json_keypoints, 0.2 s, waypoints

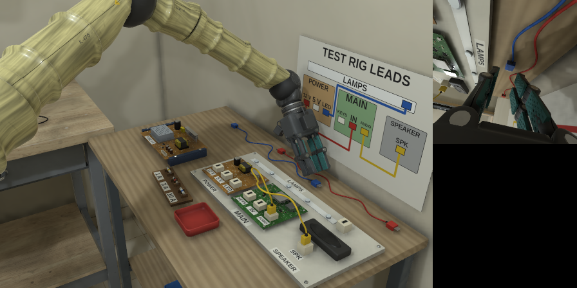R 785 -601 58, -40 -50 -77, 78 -63 1, 32. Base. Camera -207 -727 645, 82 33 -47, 37 -93 -1
{"arm": {"points": [832.4, -540.4, 149.8, 764.3, -584.4, 57.6, 804.8, -617.1, 58.0]}, "base": [0.0, 0.0, 0.000]}

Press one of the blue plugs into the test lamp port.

{"arm": {"points": [829.4, -546.3, 134.2, 761.4, -590.4, 41.9, 802.0, -623.1, 42.4]}, "base": [-0.1, 0.0, 0.001]}
